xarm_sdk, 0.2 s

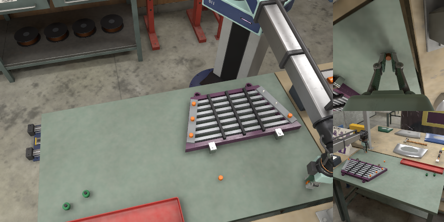R 568 735 18, 0 0 -100, 81 59 0, 14. Base. Camera 1166 628 965, -40 -40 -82, -70 71 -1
arm.set_servo_cartesian([567.9, 735.4, 18.4, -180.0, 0.1, 126.4])
arm.set_gripper_position(128)
base.move(0.0, 0.0, 0.0)

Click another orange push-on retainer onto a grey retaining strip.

arm.set_servo_cartesian([567.9, 735.4, 49.5, -180.0, 0.0, 126.4])
arm.set_gripper_position(2)
base.move(-0.1, 0.1, 0.0)
